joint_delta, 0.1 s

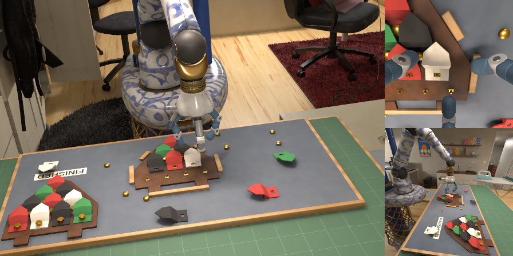R joints 0 23 10 112 -5 44 -48, 476 56 67, 0 0 -100, 50 87 0, 62, tips 0 -48 147, 31 18 138, -29 16 136. Torso joints 529. Base. Camera 1541 -43 707, -87 7 -49, 12 99 -8

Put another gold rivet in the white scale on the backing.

R476496505516499488530481t500512491i490494495m509495497 B500500500
